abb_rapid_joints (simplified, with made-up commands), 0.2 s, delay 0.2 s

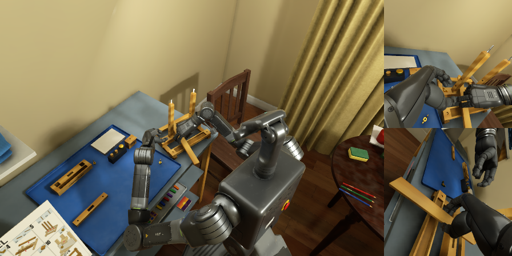R joints 40 16 -18 104 51 -94 -48, 513 -112 66, 27 -5 -96, 21 98 1, 24, tips 15 27 124, 24 66 125, 6 66 125, -10 41 57, -21 40 52. L joints 45 28 -34 108 56 -56 67, 531 11 164, -3 -87 -50, -100 2 3, 32, tips 15 -23 125, 24 -70 126, 7 -70 126, -10 -41 66, -21 -39 60. Torso joints 243. Base. Camera -148 577 1137, 46 -52 -72, -70 -71 7
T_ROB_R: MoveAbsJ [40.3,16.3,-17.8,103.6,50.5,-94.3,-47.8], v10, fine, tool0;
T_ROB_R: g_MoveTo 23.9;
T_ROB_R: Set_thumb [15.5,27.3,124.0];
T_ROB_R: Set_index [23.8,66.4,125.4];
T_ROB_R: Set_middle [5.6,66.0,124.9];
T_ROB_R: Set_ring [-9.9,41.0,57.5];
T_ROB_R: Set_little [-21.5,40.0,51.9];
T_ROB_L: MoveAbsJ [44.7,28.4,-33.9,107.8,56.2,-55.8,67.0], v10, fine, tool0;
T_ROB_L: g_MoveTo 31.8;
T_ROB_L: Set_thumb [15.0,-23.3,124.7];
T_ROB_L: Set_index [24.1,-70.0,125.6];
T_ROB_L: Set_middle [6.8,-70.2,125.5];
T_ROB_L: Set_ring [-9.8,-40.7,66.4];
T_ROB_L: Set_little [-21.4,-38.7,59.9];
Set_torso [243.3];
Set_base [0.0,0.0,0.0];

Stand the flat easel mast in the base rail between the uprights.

T_ROB_R: MoveAbsJ [41.8,19.1,-15.7,112.1,49.7,-94.7,-50.7], v200, fine, tool0;
T_ROB_R: g_MoveTo 8.9;
T_ROB_R: Set_thumb [18.9,58.6,111.2];
T_ROB_R: Set_index [21.5,49.3,120.0];
T_ROB_R: Set_middle [5.2,49.2,117.9];
T_ROB_R: Set_ring [-9.8,42.7,55.9];
T_ROB_R: Set_little [-21.7,41.7,50.3];
T_ROB_L: MoveAbsJ [49.8,25.8,-42.7,107.5,39.4,-69.1,72.7], v200, fine, tool0;
T_ROB_L: g_MoveTo 32.1;
T_ROB_L: Set_thumb [15.1,-23.4,124.7];
T_ROB_L: Set_index [24.1,-70.1,125.6];
T_ROB_L: Set_middle [6.8,-70.3,125.6];
T_ROB_L: Set_little [-21.2,-38.6,59.9];
